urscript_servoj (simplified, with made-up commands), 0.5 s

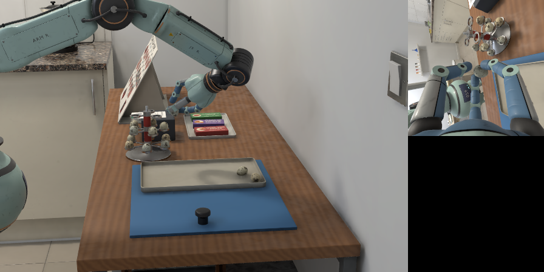R joints 24 56 61 42 101 54, 515 -64 186, -27 80 -53, -9 -57 -81, 22, tips 0 -17 146, 18 8 146, -19 8 146. Torso joints 290. Base. Camera -391 -1524 637, 54 79 -30, 82 -57 -1
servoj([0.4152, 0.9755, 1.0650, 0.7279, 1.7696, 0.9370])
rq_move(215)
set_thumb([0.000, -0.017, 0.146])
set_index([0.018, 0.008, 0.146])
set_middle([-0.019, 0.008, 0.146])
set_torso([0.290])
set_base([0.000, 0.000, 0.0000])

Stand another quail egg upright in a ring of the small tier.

servoj([0.2912, 1.1662, 0.9520, 1.0609, 1.9556, 0.7720])
rq_move(242)
set_thumb([0.000, -0.017, 0.145])
set_index([0.013, 0.007, 0.145])
set_middle([-0.013, 0.007, 0.145])
